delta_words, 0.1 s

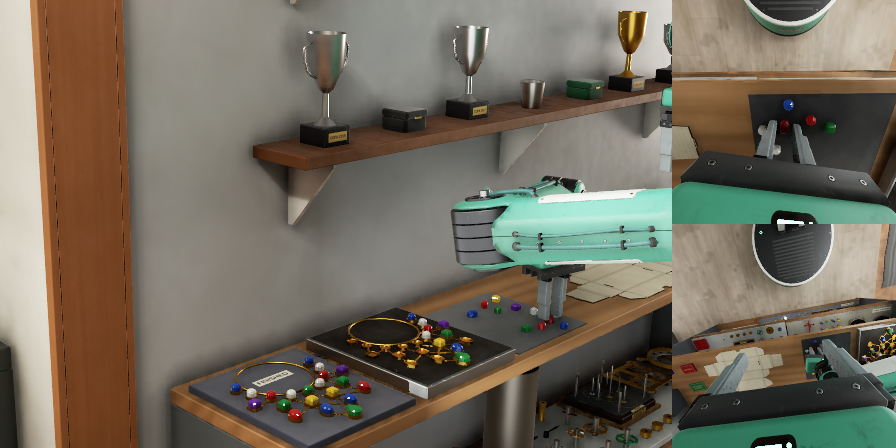R 588 359 1702, 0 100 0, -71 0 -71, 110. L 397 649 1749, 0 100 0, -83 0 -56, 22. Camera 671, 1 27 96, 100 -2 0

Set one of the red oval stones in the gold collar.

R right 0 tipaway 0 L down 4 tipaway 0
